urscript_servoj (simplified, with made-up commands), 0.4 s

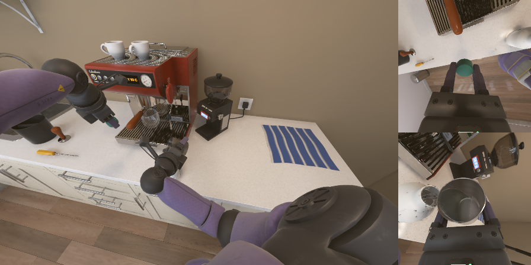R joints 16 2 -30 103 119 91 -2, 404 -178 181, 61 -73 -31, -12 -47 87, 55. L joints 108 -3 -119 36 -63 62 144, 531 -5 290, 40 -14 -90, -88 -33 -34, 31. Torso joints 523. Camera 96 -48 543, 62 -42 -67, -56 -83 0
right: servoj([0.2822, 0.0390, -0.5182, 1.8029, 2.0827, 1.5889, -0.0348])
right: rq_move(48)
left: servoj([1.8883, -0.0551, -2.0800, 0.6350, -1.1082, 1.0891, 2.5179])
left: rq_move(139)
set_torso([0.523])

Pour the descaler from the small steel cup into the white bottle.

right: servoj([0.2887, 0.0382, -0.5250, 1.7975, 2.0723, 1.5986, -0.0573])
right: rq_move(70)
left: rq_move(255)
